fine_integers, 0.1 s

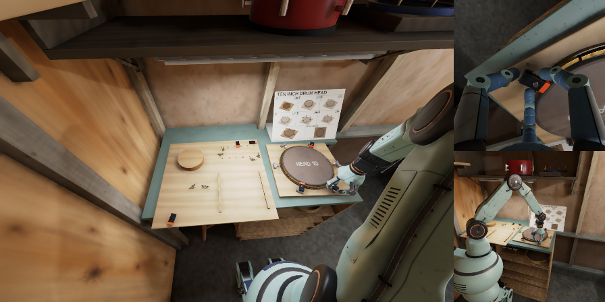R 332 -340 51, 0 0 -100, 89 46 0, 35, tips 0 -26 147, 22 13 146, -22 13 147. Base. Head -5 50. Camera 49 203 707, 64 -6 -77, -9 -100 0
33247,-34023,5137,16270,26844,28,3503,0,-2552,14654,2180,1296,14623,-2218,1289,14651,0,0,0,-877,8718

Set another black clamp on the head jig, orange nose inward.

33118,-33209,7237,16035,26985,28,3520,0,-2565,14665,2273,1292,14623,-2170,1293,14655,-1,-17,0,-860,8719
